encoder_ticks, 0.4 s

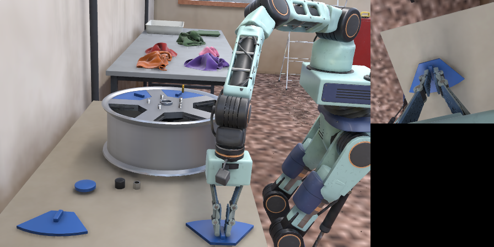R joints -41 80 35 58 -44 54 -17, 372 537 30, 0 0 -100, 100 8 0, 11. Torso joints 385. Base. Camera 432 1375 567, 4 -94 -33, -100 -6 5
1579,2955,2445,2708,1545,2662,1859,11,385,0,0,2048

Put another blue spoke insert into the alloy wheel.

1598,2883,2458,2758,1562,2690,1975,0,384,0,0,2048
